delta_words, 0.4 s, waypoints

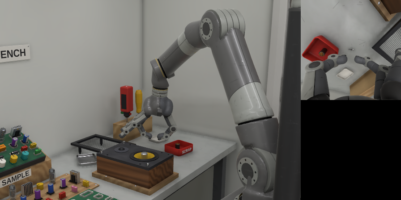R 18 485 1433, -10 99 7, -100 -10 1, 18, tips 0 -22 158, 30 124 157, 0 20 160, -30 124 158. Base. Camera 1341, 0 23 97, 100 -1 0

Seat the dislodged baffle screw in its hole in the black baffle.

R left 4 down 6 tipaway 8 cw 30 tipright 1 open 1t500500500i500501499m500500500r500501499 B500500500
